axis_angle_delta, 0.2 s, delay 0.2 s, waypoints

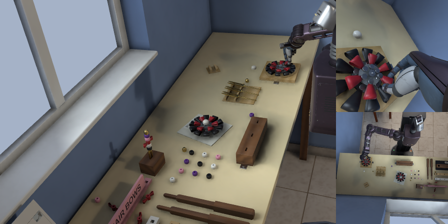R 307 -597 57, 0 -1 -100, 53 -85 0, 8, tips 13 24 105, 13 51 105, 5 37 59, -8 34 53, -18 33 48. Base. Camera -8 1183 1021, 40 -73 -55, -91 -40 -13

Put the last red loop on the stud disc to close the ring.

position: 0.1 0.2 -0.9; rotation: 0.03 -0.02 1.00 1.5; gripper: 0.0; thumb: 0.0 0.3 -0.1; index: 0.0 -0.3 -0.1; middle: 0.0 0.0 0.0; ring: 0.0 0.0 0.1; little: 0.0 0.0 0.0
base: 0.0 0.0 0.0
